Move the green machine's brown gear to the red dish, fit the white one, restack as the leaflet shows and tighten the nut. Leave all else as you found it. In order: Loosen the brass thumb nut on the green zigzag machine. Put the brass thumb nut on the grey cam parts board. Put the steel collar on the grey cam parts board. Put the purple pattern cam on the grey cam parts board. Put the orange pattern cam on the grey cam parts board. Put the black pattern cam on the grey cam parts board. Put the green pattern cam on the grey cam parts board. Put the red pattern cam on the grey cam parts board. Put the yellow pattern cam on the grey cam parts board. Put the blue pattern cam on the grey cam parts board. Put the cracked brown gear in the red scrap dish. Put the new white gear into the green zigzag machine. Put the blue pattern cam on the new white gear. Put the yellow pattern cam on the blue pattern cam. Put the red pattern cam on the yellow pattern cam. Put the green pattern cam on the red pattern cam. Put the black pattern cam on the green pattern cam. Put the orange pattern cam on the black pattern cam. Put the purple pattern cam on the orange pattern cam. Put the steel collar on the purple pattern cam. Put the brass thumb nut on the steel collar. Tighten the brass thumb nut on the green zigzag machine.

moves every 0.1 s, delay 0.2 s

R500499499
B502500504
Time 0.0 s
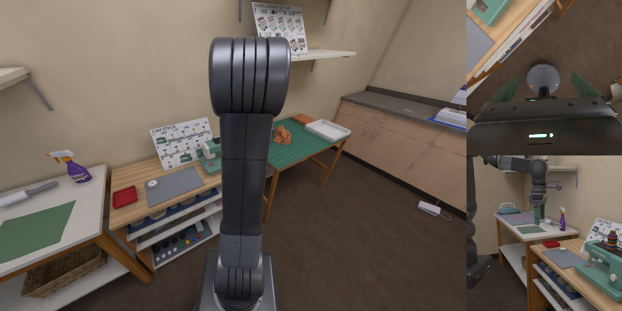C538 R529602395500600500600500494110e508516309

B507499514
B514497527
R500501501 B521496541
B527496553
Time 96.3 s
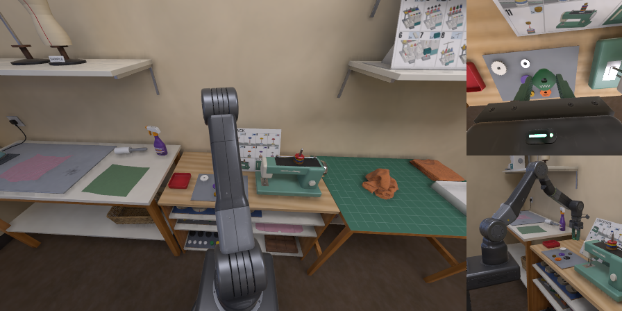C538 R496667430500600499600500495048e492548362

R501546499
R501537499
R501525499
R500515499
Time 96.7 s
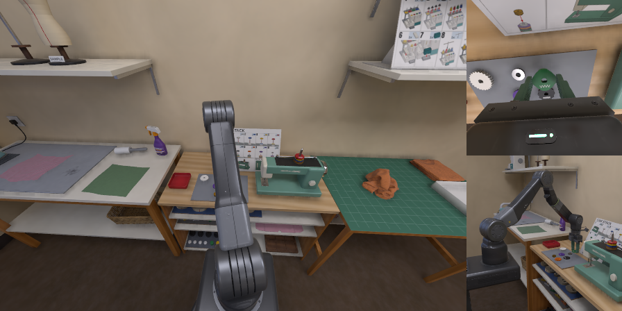C538 R496688430500600500600500495049e491560371

R500506499
hold
hold
R501500499500500500514
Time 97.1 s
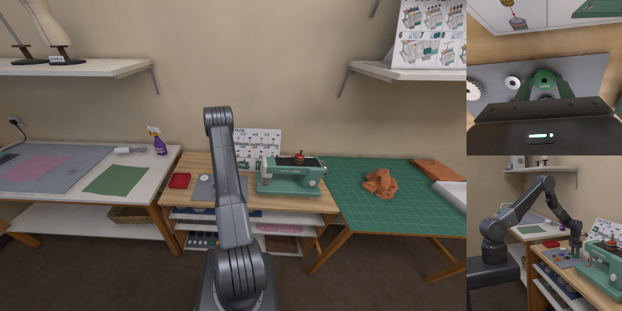C538 R496694430500600500600500495049e490562373

hold
hold
hold
R500494499
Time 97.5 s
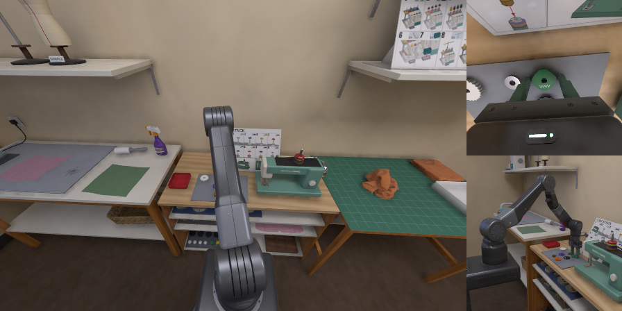C538 R496694430500600500600500495063e490562373

R500486499
R500473499
R500459500
R500450499
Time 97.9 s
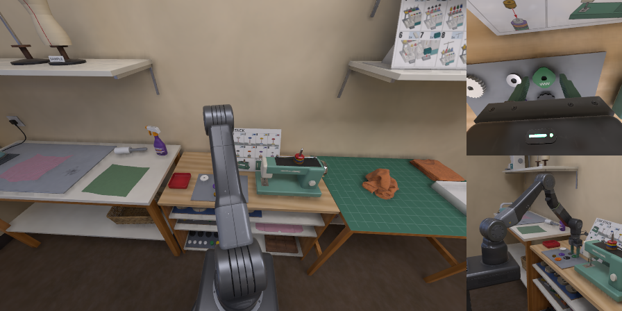C538 R496689430500600500600500495063e491559370

R500446499
R501446499
R504446499
R509447498
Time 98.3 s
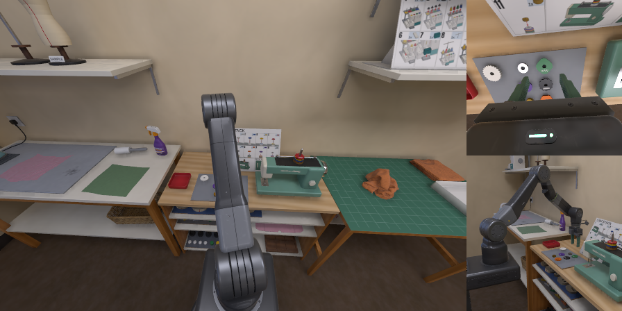C538 R496666430500600500600500495063e493546360

R516448497
R524453496
R533458495
R540465494
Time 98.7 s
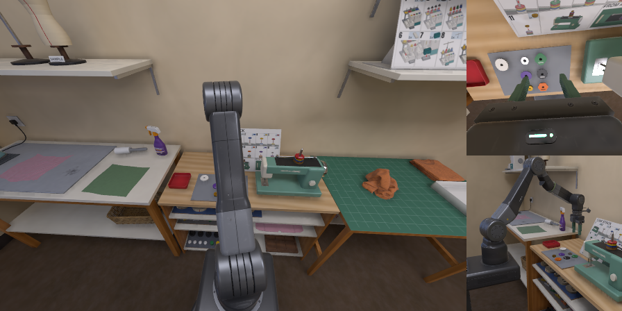C538 R502644429500600500600500495063e498536351

R545472493
R549478493
R551483492
R552485492
